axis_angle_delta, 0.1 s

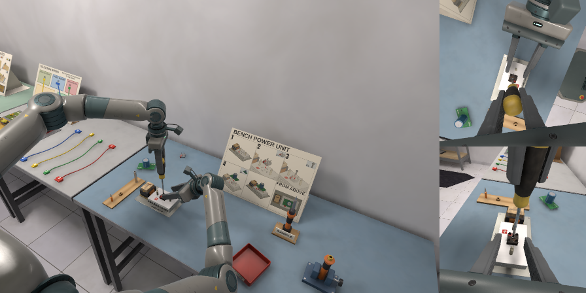R 693 3 81, 7 79 -61, 100 -8 0, 47. L 699 40 203, 0 -1 -100, -93 -37 0, 29. Base. Camera -12 -510 938, 75 32 -58, 42 -91 5

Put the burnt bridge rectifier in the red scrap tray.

right position: 0.0 0.0 0.0
left position: 0.1 0.0 -0.2; rotation: 0.01 0.00 1.00 41.0; gripper: 1.9
base: 0.0 0.0 0.0
